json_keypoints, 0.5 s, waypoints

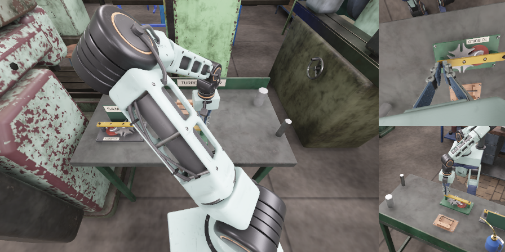R 455 -23 88, 0 0 -100, 5 100 0, 8. Base. Camera -5 122 677, 61 -11 -78, -17 -98 0
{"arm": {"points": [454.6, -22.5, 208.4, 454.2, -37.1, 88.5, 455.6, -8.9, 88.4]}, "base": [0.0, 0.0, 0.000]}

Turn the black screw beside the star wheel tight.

{"arm": {"points": [454.2, -22.5, 208.2, 452.9, -43.2, 88.3, 456.3, -3.2, 88.1]}, "base": [-0.1, -0.3, 0.000]}
